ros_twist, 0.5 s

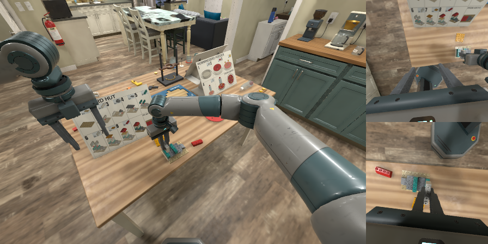R 571 94 106, 0 0 -100, -58 81 0, 15. L 429 298 348, 0 0 -100, 64 -77 0, 78. Base. Head 0 45. Camera 137 3 714, 71 0 -71, 0 -100 0

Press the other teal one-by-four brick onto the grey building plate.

right_twist: {linear: {x: 0.002, y: 0.000, z: -0.048}, angular: {x: 0.00, y: 0.00, z: 0.00}}
right_gripper: {position: 0.000}
left_twist: {linear: {x: 0.000, y: 0.000, z: 0.000}, angular: {x: 0.00, y: 0.00, z: 0.00}}
left_gripper: {position: 0.078}
cmd_vel: {linear: {x: 0.000, y: 0.000}, angular: {z: 0.000}}
head: {pan: 0.00, tilt: 0.00}
